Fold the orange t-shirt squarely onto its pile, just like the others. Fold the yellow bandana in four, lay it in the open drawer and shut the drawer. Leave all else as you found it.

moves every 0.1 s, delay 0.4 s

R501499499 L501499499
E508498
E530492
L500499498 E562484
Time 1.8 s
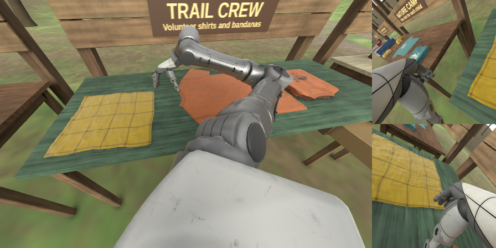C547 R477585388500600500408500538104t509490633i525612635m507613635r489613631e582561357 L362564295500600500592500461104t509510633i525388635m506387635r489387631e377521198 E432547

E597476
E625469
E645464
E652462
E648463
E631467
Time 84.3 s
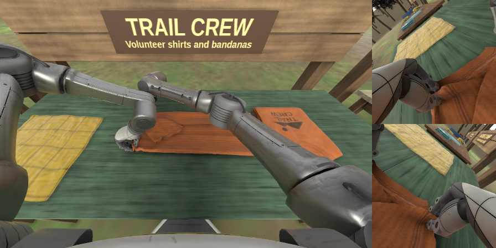C548 R440626378500600500400500502000t517540634i525556635m504554636r489552632e535573327 L438626330500600500600500498000t517461634i525444636m506445636r489448632e393534321 E500548

Rt505537481 Lt505460480
Rt505537481 Lt505461480
Rt505537481 Lt505461480
R501501499t505537481 Lt505461480
R501498499t505537481 L501498499t505461480m503513493
R502494499t505537481 L501494499t505461480
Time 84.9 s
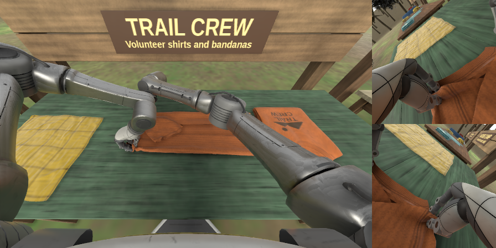C548 R440626378500600500400500502000t517541634i525556636m502553635r488550631e535573327 L438626330500600500600500498000t517460634i526444636m503445636r489449631e393534321 E500548

R503488499t505537481 L502489499t505461480
R505482499t505537481 L504483499t505462480
R506479498t505536481 L506479499t505462480
R507478499t505536481e506488504 L508478499t505462480
R509477499t505536481e508487505 L509479499t505462480e507485501
R511478499t505536481 L511479499t505462480e510478501
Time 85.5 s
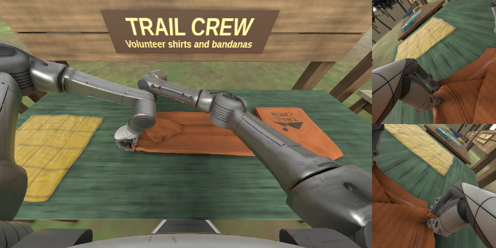C548 R441624378500600500400500502000t517541634i525557636m502553635r488550631e536572327 L439624329500600500600500498000t517459634i526444636m502446636r489450631e393533320 E500548

R514479499t505536481 L513479499t505462480e515477502
R514480498t505536481 L514480498t505462480e513482502
R514480498t505536481 L515481499t505462480e512486502
R515481499t505536481 L515481499t505462480e514483501
R516482499t505536481 L516481499t505462480e517479501
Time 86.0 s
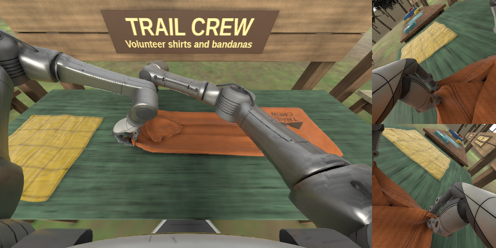C548 R445612378500600500400500502000t517542633i525557636m502553635r488550631e543566330 L443612329500600500600500498000t517459634i526444636m502446636r489450631e397522320 E500548

R517481499t505536481 L517482499t505462480e516482501
R517482498t505536481 L517483499t505462480
R517483499t505536481 L517484499t505462480
R517484499t505536481 L517484499t505462480
R517484498t505536481 L518484499t505462480e517486501
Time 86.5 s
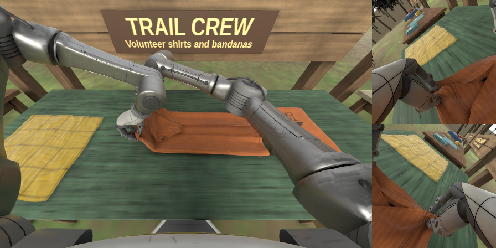C548 R452603377500600500400500502000t517542633i525557636m502553635r488550631e551562332 L450603329500600500600500498000t517459634i526444636m502446636r489450631e405512321 E500548

R518484498t505536481 L518484498t505462480e520480499
R519484498t505536481 L519484498t505462480e519483499
R519485499t505536481 L519485498t505462480
R518486499t505536481 L519486499t505462480
R518486499t505536481 L519486499t505462480
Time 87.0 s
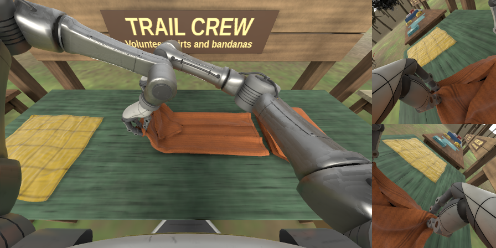C548 R460595377500600500400500502000t517542633i525557636m502553635r488550631e558559332 L458595329500600500600500498000t517459634i526444636m502446636r489450631e411508321 E500548

R519486499t505536481 L519486499t505462480e518487498
R520485499t505536481 L519486498t505462480e521482495
R520485498499500500500t505536481 L519486499499500500500t505462480e519486496
R520486498t505536481 L520487499t505462480
R519488499498500500500t505536481 L519487500499500499500t505462480
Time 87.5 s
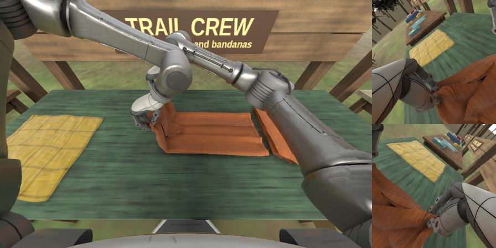C548 R470587377500600500400500502000t517542633i525557636m502553635r488550631e567556332 L469587328500600500600500498000t517459634i526444636m502446636r489450631e422500320 E500548

R519488500498500500500t505536481 L520488499498500499500t505462480
R520488500498500500500t505536481 L520488499498500500500t505462480e520491498
R520487499498500500500t505536481 L520488498498500500500t505462480e523486494
R520487498498500500500t505536481 L520487498t505462480e521489495
R519487498498500499500t505536481 L520487498498500500500t505462480
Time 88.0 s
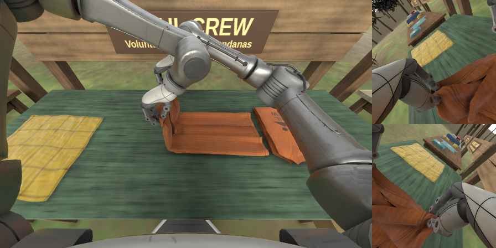C548 R479581377500600499400500502000t517542633i525557636m502553635r488550631e573554332 L477581328500600498600500498000t517459634i526444636m502446636r489450631e429495319 E500548

R519487499498500499500t505536481 L520487500t505462480
R519487500498500500500t505536481 L519488500498500499500t505462480e519494495
R520488499498500500500t505536481 L520488499t505462480e522489491
R521489498498500500500t505536481 L521490498499500500500t505462480e522493494
R521491498498500500500t505536481 L521492498498500500500t505462480e520501500
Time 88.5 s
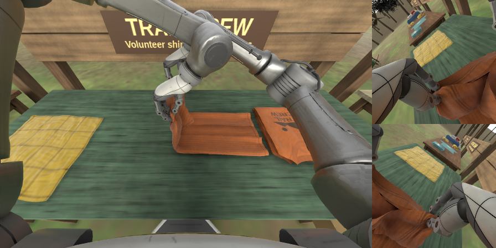C548 R490574376500600495400500502000t517542633i525557636m502553635r488550631e581551330 L489574328499600494600501498000t517459634i526444636m502446636r489450631e441490317 E500548

R521496500498500499500t505536481 L521496499t505462480e519506502
R521498500497500499500t505536481 L521498500498500499500t505462480e520506502
R521498499t505536481 L522498499498500499500t505462480e524502498
R523497499498500500500t505536481 L522498498498500500500t505462480e526498494
R523498498498500500500t505536481 L522498498499500500500t505462480e525502496
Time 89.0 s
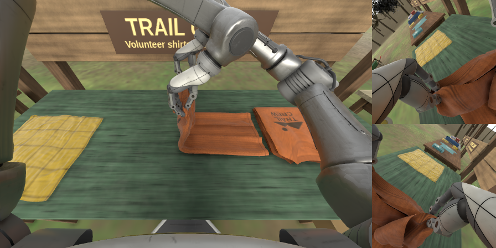C548 R500569376499600492400499502000t517542633i525557636m502553635r488550631e587549329 L499570328499600491600501498000t517459634i526444636m502446636r489450631e450487314 E500548

R522499499498500500500t505536481 L522499499498500499500t505462480e522507499
R521501499498500499500t505536481 L521501500498500499500t505462480e520511502
R520503500498500499500t505536481 L520504499t505462480
R519505499498500500500t505536481 L520506498499500500500t505462480
R519507498498500500500t505536481 L520508498498500500500t505462480
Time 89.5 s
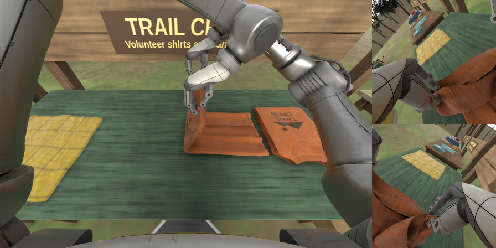C548 R512569376499599488400499502000t517542633i525557636m502553635r488550631e594549326 L511569327499599488600501498000t517459634i526444636m502446636r489450631e462487312 E500548

R518508499498500499500t505536481e508503496 L518509499t505462480
R515508499t505536481e508501496 L515508499499500499500t505462480
R510507499499500500500t505536481 L510506499499500499500t505462480
R506504499499500500500t505536481 L506504498t505462480
R502500499t505536481 Lt505462480
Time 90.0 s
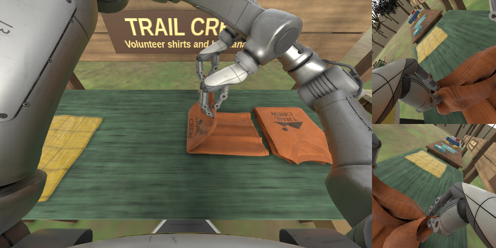C548 R523571376499599485400499502000t517542633i525557636m502553635r488550631e600551323 L522571327499599484600501498000t517459634i526444636m502446636r489450631e472492312 E500548

R500500498t505536481 L500500499t505462480
Rt505536481 L499499499t505462480
R499499499t505536481 Lt505462480
Rt505536481 Lt505462480
Rt505536481 Lt505462480
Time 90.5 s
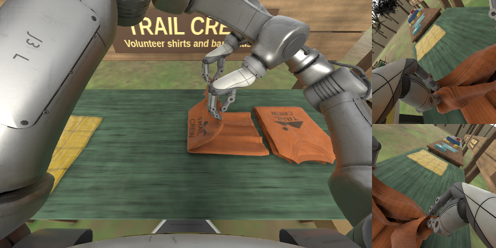C548 R528573376499598483400500502000t517542633i525557636m502553635r488550631e603551321 L527574327500598483600500498000t517459634i526444636m502446636r489450631e477496312 E500548

R498499499t505536481 L498499499t505462480
R497498499t505536481 L497499498t505462480
R497498499t505536481 Lt505462480
Rt505536481 Lt505462480
Rt505536481 Lt505462480
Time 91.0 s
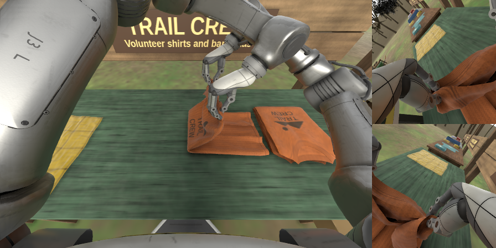C548 R529574376499598483400500502000t517542633i525557636m502553635r488550631e603551321 L528574327500599483600500498000t517459634i526444636m502446636r489450631e477496312 E500548

Rt505536481 Lt505462480
Rt505536481 Lt505462480
Rt505536481 Lt505462480
Rt505536481 Lt505462480
Rt505536481 Lt505462480
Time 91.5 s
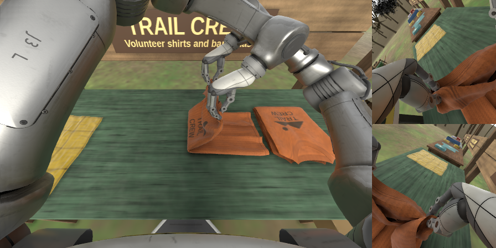C548 R528573376499598483400500502000t517542633i525557636m502553635r488550631e603551321 L527574327500599483600500498000t517459634i526444636m502446636r489450631e476496313 E500548

Rt505536481 Lt505462480
Rt505536481 Lt505462480
Rt505536481 Lt505462480
Rt505536481 Lt505462480
Rt505536481 Lt505462480
Rt505536481 Lt505462480
Rt505536481 Lt505462480
Rt505536481 Lt505462480
Rt505536481 Lt505462480
R497499499t505536481 L498499499t505462480
R496499499t505536481 L496499499t505462480 B500498499
R494499499t505536481 L494499499t505462480 B500497499
R494499499500499500500t505536481 L494500499t505462480 B500496499
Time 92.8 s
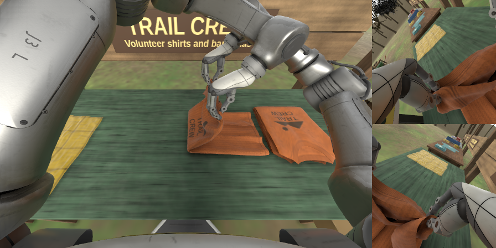C548 R528573376499598483400500502000t517542633i525557636m502553635r488550631e603551321 L527574327500599483600500498000t517459634i526444636m502446636r489450631e476496313 E500548

R492499499t505536481 L493500499500499500500t505462480 B500495498
R489499499t505536481 L490499499t505462480 B500493497
R488499499t505536481 L489499499t505462480e494496503 B500492497
R487499499t505536481 L488499499t505462480 B500491497
R485499499501499500500t505536481 L486499499500499501500t505462480 B500490496
